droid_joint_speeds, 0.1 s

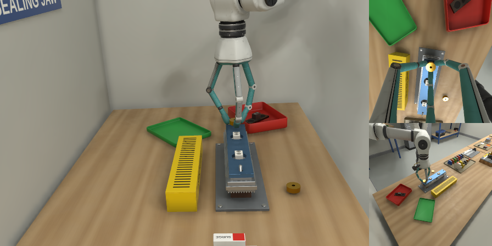R joints 85 64 -93 116 84 -83 -108, 516 -313 81, 0 0 -100, -95 32 0, 22, tips 0 -16 199, 16 9 199, -15 9 199. Torso joints 413. Base. Camera 508 583 429, 13 -92 -36, -99 -12 -7

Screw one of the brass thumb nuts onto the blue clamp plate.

[-0.01, 0.01, -0.01, 0.02, -0.02, 0.01, 2.27, 0.96, 0.000, 0.000, 0.000, 0.000, 0.000, 0.000, 0.000, 0.000, 0.000, 0.006, 0.000, 0.000, 0.00]
